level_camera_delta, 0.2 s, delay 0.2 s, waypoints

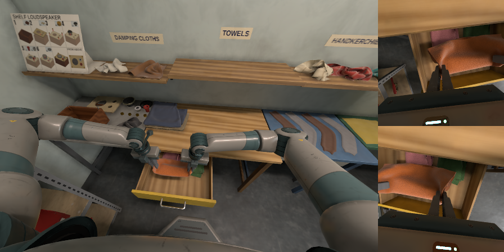R 9 684 295, -13 99 1, 99 13 -10, 9. L -191 685 314, 13 99 -2, 99 -13 -10, 7. Base. Camera 1487, 0 74 67, 100 0 0

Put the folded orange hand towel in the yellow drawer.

R500510499500500500497 L499510499500500501498 B500500500
